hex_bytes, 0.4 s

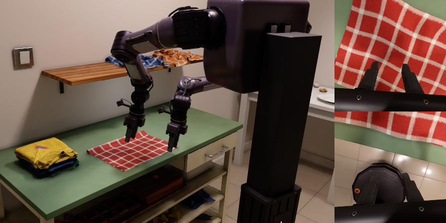R 48 630 1341, -14 99 2, 41 3 91, 43. L -144 631 1425, -21 98 6, 41 3 91, 42. Base. Camera 1492, 1 33 94, 100 -4 0

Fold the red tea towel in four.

8038058038008008009C48017FF8008008008009E5C028D85A9
